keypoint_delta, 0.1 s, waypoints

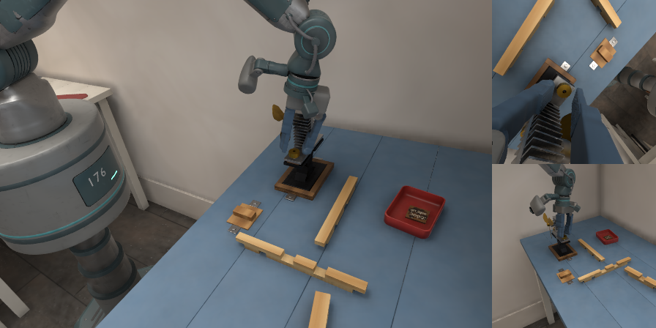R 47 404 629, -24 97 4, -96 -24 15, 34. Base. Camera 1340, -7 58 81, 99 12 0

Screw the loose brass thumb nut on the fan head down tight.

R500502499500500502500500502 B501500500
